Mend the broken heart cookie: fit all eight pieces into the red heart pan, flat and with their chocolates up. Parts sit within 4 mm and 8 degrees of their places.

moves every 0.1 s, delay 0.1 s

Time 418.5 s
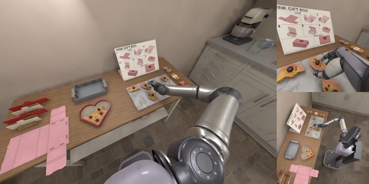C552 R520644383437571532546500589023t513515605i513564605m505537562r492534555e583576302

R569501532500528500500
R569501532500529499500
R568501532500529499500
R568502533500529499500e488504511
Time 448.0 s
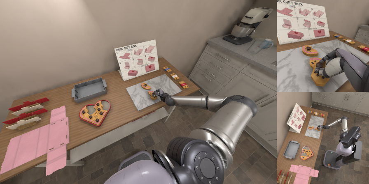C552 R529654367436571530542500591009t512523604i513553605m505537556r492534550e590578292

R499484499t501506499
R499490499t501507499i501494499
Ri501493498m500500499r500501499
Rt501508498i501491497
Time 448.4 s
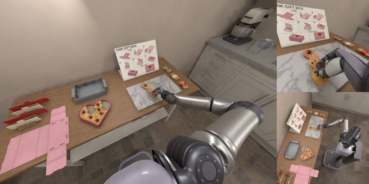C552 R529648367436571530542500591009t513524604i513553606m505537556r492535550e593579288

Rm500501498r500501498
R499499500t501509498
Rt501508498i501492498
R494499499
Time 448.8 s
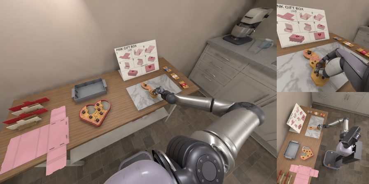C552 R529648367436571530542500591009t513523604i513552605m505538554r492536548e593580287

R485498496
R471496492500499500500
R457495489500498500500
R443494485500497500500e475485538
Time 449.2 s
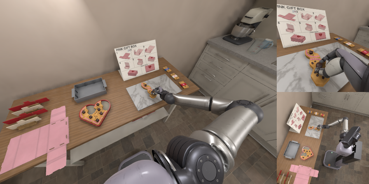C552 R526647366436571530542500591009t513524604i513552605m505538554r492536548e592578290

R432494483501496500500e464483546
R425494481501496500500e455486549
R422495480500495500500
R421496479500495500500
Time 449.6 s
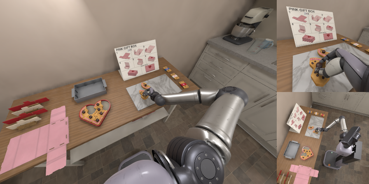C552 R510645362435571528539500592009t513524604i513552605m505538554r492536548e582573303

R421497478500495500500
R421497478500496500500
R421498478500496500500
R421498479500496500500e430504524
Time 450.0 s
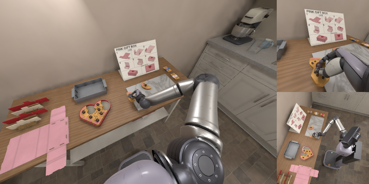C552 R482644355434571524534500594009t513524604i513552605m505538554r492536548e563570317

R421498479500496500500
R421499478500496500500
R421499478500495500500
R421500478500495501500
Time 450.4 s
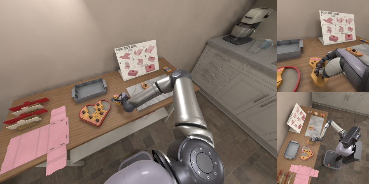C552 R461645350433571522531500595009t513524604i513552605m505538554r492536548e540572324

R422501478500495501500e433513495
R422502478500496500500
R422503478501496500500
R427505480501496500500
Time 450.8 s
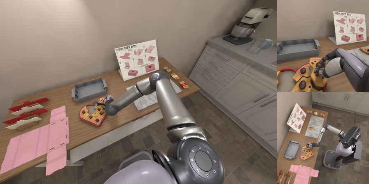C552 R433645343432571518525500597009t513524604i513552605m505538554r492536548e518575323

R437508482
R453509486500497501500
R470510490
R484507495
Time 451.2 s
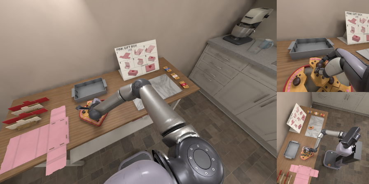C552 R412647337431571516522499598009t513524604i513552605m505538554r492536548e501580317

R493505497500499500500
hold
hold
hold
